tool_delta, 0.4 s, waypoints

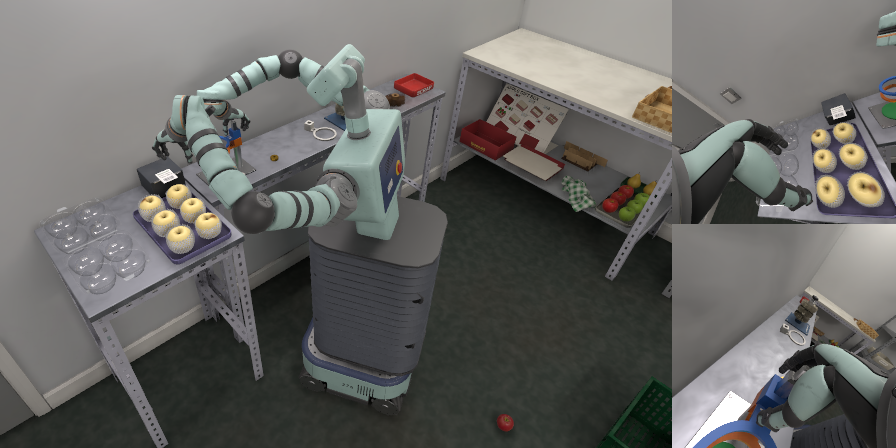R -346 938 1528, -14 97 17, 79 1 61, 53, tips 13 6 105, 18 71 105, 4 72 105. L -406 746 1079, 5 99 16, 95 0 -32, 58, tips 12 -4 104, 18 -75 105, 3 -75 106. Base. Camera 1947, 1 67 74, 100 -1 0

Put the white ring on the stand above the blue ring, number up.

R499500477500500500499t500501500i499500500m500501500 L500500500500500500500t500500500i500500500m500501500 B500500500
